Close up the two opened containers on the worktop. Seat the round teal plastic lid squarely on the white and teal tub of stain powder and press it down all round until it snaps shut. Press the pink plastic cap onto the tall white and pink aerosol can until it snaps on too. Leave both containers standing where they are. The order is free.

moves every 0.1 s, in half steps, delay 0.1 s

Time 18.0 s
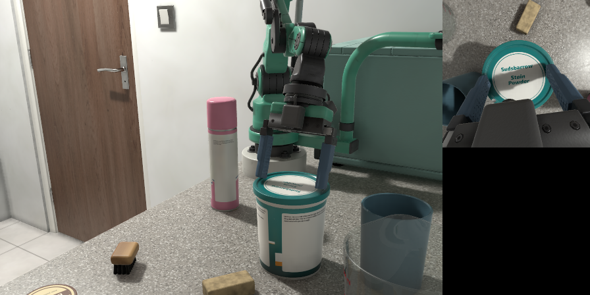C517 R520556392480593469416500555076

R498518498
R498522498
R496522499
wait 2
R498504500
R501484504
R505462505
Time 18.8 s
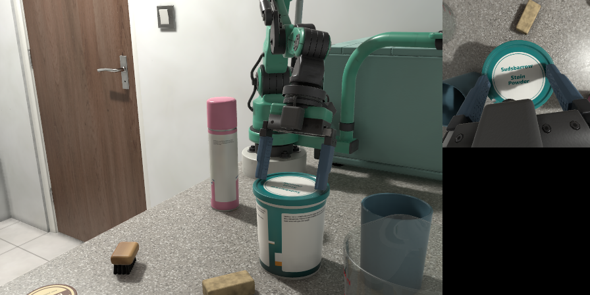C517 R520556392480593469416500555076

R508446507
R506434511
R507426513
R506430511
R506440509
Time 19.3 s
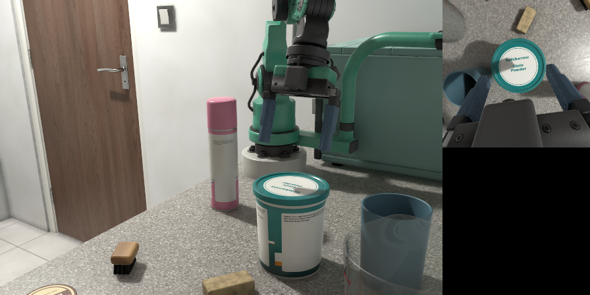C517 R522540394480593469416500555076

R504460507
R503476504
R502488502
hold
hold
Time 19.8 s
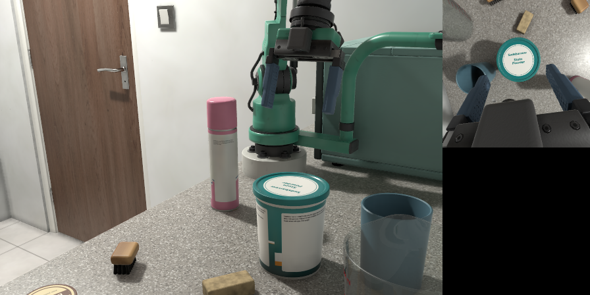C517 R523532396479593469416499555076

hold
hold
hold
hold
hold
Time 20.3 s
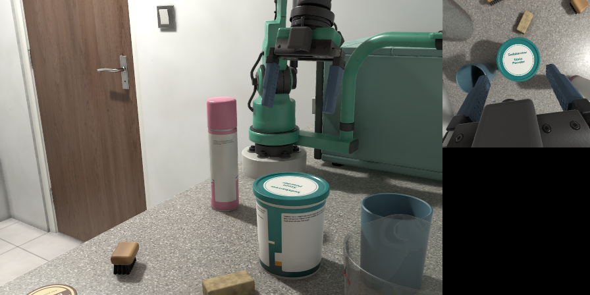C517 R523532396479593469416499555076

hold
hold
hold
hold
hold
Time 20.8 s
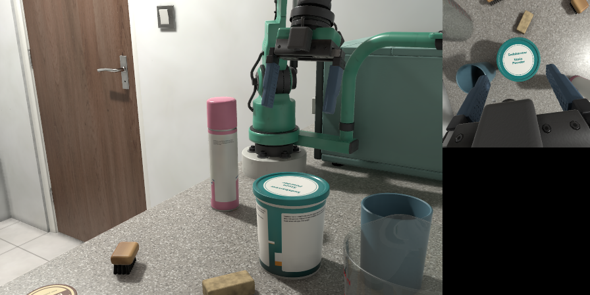C517 R523532396479593469416499555076

done
